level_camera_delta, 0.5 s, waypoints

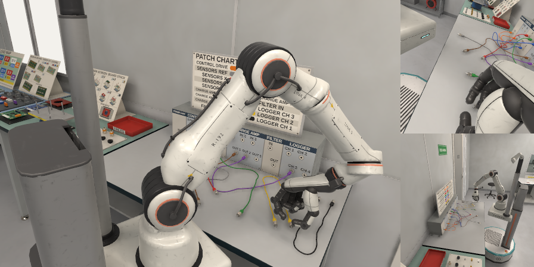R 295 627 725, -20 96 -19, -67 1 75, 7, tips 24 46 155, 25 88 157, 9 62 105, -14 57 94, -30 56 85. Base. Camera 705, 1 41 91, 100 -3 0

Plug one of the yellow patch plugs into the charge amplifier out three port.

R493487539497426506499t500501500i500499500m500500500r500500500l500500500 B500500500
